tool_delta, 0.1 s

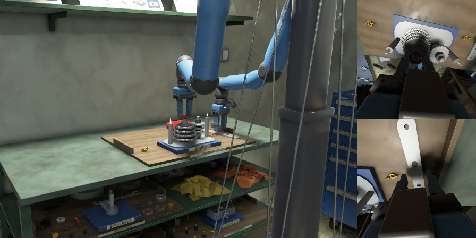R 218 433 1726, 0 100 0, 67 0 74, 52. L 30 322 1515, 0 100 0, 82 0 57, 37. Base. Camera 483, 0 22 98, 100 -1 0

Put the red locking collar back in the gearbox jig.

R500500500 L499499515500500500490 B500500500
